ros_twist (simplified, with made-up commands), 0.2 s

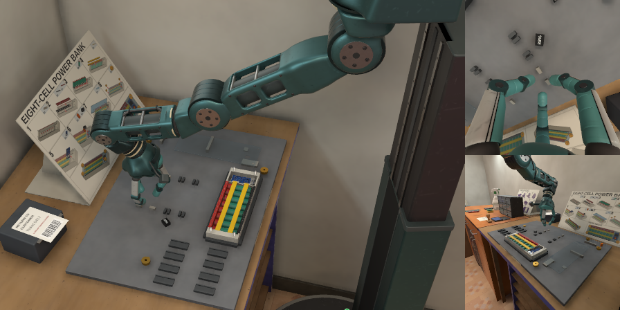R 535 -102 72, 0 0 -100, 99 16 1, 30, tips 0 -24 153, 20 11 152, -20 12 152. Base. Camera 345 1035 1267, -2 -73 -68, -100 3 0

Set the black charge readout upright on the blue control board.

twist: {linear: {x: 0.018, y: 0.077, z: 0.001}, angular: {x: 0.01, y: 0.00, z: 1.70}}
gripper: {position: 0.030}
thumb: {thumb_x: 0.000, thumb_y: 0.000, thumb_z: 0.000}
index: {index_x: 0.000, index_y: 0.000, index_z: 0.000}
middle: {middle_x: 0.000, middle_y: 0.000, middle_z: 0.000}
cmd_vel: {linear: {x: 0.000, y: 0.000}, angular: {z: 0.00}}
